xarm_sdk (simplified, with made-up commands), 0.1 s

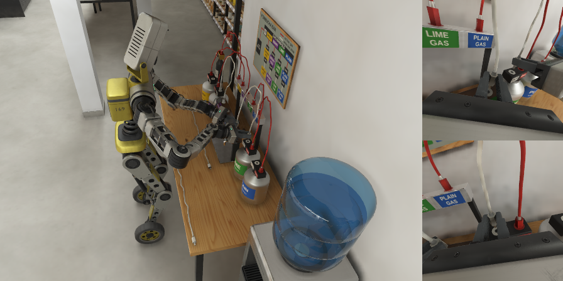R 565 -279 267, 96 0 -28, 0 -100 0, 16. L 533 -162 258, 80 -57 -21, -58 -81 0, 16. Base. Camera 65 -1419 1321, 19 72 -67, 97 -22 4
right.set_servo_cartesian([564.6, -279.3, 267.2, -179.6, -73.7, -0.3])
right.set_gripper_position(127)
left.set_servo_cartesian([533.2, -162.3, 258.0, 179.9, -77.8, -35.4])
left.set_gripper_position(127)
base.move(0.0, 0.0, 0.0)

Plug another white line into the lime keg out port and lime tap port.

right.set_servo_cartesian([565.2, -279.5, 254.0, -179.6, -73.7, -0.3])
right.set_gripper_position(3)
left.set_servo_cartesian([533.0, -162.0, 243.8, 180.1, -79.1, -35.6])
left.set_gripper_position(4)
base.move(0.1, 0.0, 0.0)
